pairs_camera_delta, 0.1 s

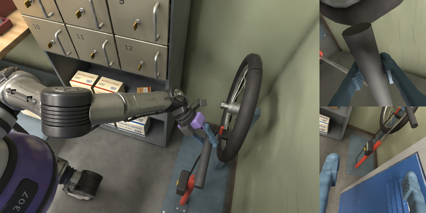R -211 362 478, 55 -23 80, 83 23 -50, 100. L 171 125 704, 65 70 28, 61 -27 -74, 22. Camera 1492, 0 -57 -82

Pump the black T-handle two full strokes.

R: position x=+3 y=+0 z=+1 rotation rx=+0.0 ry=-0.3 rz=+0.2 | L: position x=-1 y=+22 z=+33 rotation rx=+0.8 ry=-1.8 rz=+0.9 grip=-22
